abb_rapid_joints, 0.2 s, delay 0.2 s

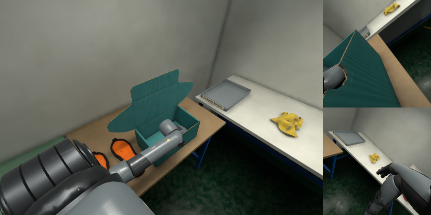R joints 30 47 -20 126 37 -97 46, 561 -208 347, 0 0 -100, 100 0 0, 96, tips 17 -13 122, 29 106 123, 6 107 125, -18 107 121. L joints -1 19 -11 96 12 -54 11, 546 293 20, 0 0 -100, -100 4 0, 58, tips 17 -9 124, 27 -84 125, 6 -84 124, -16 -84 121. Torso joints 762. Base. Head 42 42. Camera 112 56 724, 55 50 -67, 67 -74 0
T_ROB_R: MoveAbsJ [29.8,47.4,-19.5,125.6,37.3,-96.8,45.7], vmax, fine, tool0;
T_ROB_R: g_MoveTo 96.0;
T_ROB_R: Set_thumb [16.8,-12.7,121.9];
T_ROB_R: Set_index [29.1,106.0,123.5];
T_ROB_R: Set_middle [5.6,107.0,124.6];
T_ROB_R: Set_ring [-18.0,106.8,121.1];
T_ROB_L: MoveAbsJ [-1.1,19.3,-10.8,95.6,11.6,-54.4,11.4], vmax, fine, tool0;
T_ROB_L: g_MoveTo 58.1;
T_ROB_L: Set_thumb [16.6,-9.2,123.8];
T_ROB_L: Set_index [26.9,-83.9,124.6];
T_ROB_L: Set_middle [5.6,-83.7,124.3];
T_ROB_L: Set_ring [-15.9,-84.4,121.1];
Set_torso [762.0];
Set_base [0.0,0.0,0.0];
Set_head [42.0,42.0];

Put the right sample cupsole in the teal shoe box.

T_ROB_L: MoveAbsJ [-0.9,20.8,-9.6,103.9,12.8,-62.5,12.3], vmax, fine, tool0;
T_ROB_L: g_MoveTo 58.5;
T_ROB_L: Set_thumb [16.7,-8.9,123.8];
T_ROB_L: Set_index [27.1,-84.1,124.6];
T_ROB_L: Set_middle [5.6,-83.9,124.3];
T_ROB_L: Set_ring [-16.0,-84.6,121.1];
